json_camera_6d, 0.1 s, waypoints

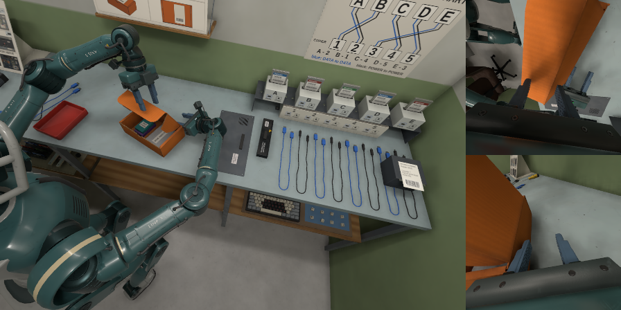R -228 -155 934, -81 -24 54, 52 -70 48, 48. L -296 -181 754, 7 76 64, 52 -58 63, 48. Base. Camera 779, 8 -51 -86
{"right": {"position": [-0.228, -0.155, 0.934], "rotation": [-0.264, -0.670, -0.694, 0.525, -0.704, 0.479], "gripper": 0.048}, "left": {"position": [-0.296, -0.181, 0.754], "rotation": [-0.853, -0.289, 0.434, 0.517, -0.579, 0.631], "gripper": 0.048}, "base": [0.000, 0.000, 0.000]}

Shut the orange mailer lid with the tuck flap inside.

{"right": {"position": [-0.227, -0.155, 0.934], "rotation": [-0.269, -0.677, -0.685, 0.536, -0.696, 0.477], "gripper": 0.048}, "left": {"position": [-0.301, -0.161, 0.761], "rotation": [-0.863, -0.268, 0.427, 0.498, -0.587, 0.638], "gripper": 0.048}, "base": [0.000, 0.000, 0.001]}
